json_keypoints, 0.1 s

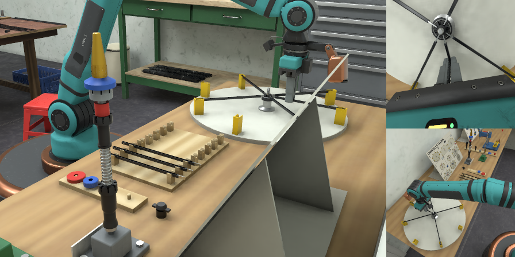R 763 305 51, 0 0 -100, -29 96 0, 4. Camera 1351 -613 403, -67 63 -39, 68 73 2
{"arm": {"points": [762.4, 305.8, 171.5, 766.2, 294.0, 51.5, 759.3, 317.0, 51.5]}}

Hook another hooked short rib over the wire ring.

{"arm": {"points": [763.0, 305.7, 170.9, 768.8, 287.2, 51.0, 757.9, 323.6, 50.9]}}
